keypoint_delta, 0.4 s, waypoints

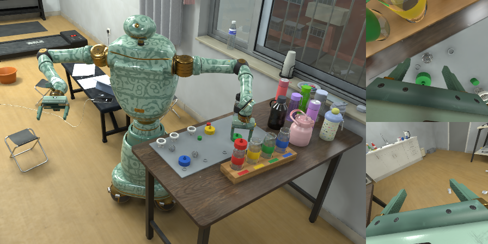R -576 864 1343, 8 30 -95, -100 1 -8, 110. L 364 1001 1439, 0 100 -1, -99 0 11, 81. Base. Camera 1840, 3 54 84, 100 -6 0

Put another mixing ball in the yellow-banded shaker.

R500500499501501501501500499 L499525498521500498480500502 B500500500
